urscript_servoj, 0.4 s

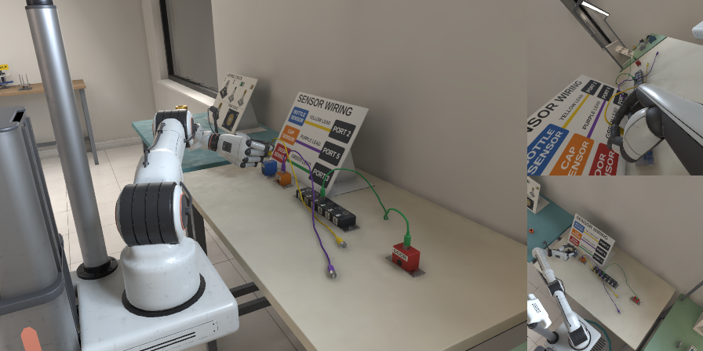R joints -68 70 43 -119 131 153, 580 534 105, 97 -8 -22, -8 -100 -2, 0, tips 24 58 155, 26 76 157, 9 64 89, -15 61 79, -31 60 72. Torso joints 464. Base. Camera -37 -745 529, 38 85 -35, 90 -43 -4
servoj([-1.1873, 1.2299, 0.7464, -2.0773, 2.2824, 2.6713])
rq_move(255)
set_thumb([0.024, 0.058, 0.155])
set_index([0.026, 0.076, 0.157])
set_middle([0.009, 0.064, 0.089])
set_ring([-0.015, 0.061, 0.079])
set_little([-0.031, 0.060, 0.072])
set_torso([0.464])
set_base([0.000, 0.000, 0.0000])

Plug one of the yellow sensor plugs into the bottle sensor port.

servoj([-1.1855, 1.2309, 0.7495, -2.0719, 2.2726, 2.6798])
set_thumb([0.026, 0.072, 0.148])
set_index([0.029, 0.063, 0.150])
set_middle([0.009, 0.065, 0.086])
set_ring([-0.015, 0.063, 0.078])
set_little([-0.031, 0.061, 0.070])
set_base([0.000, 0.000, 0.0001])
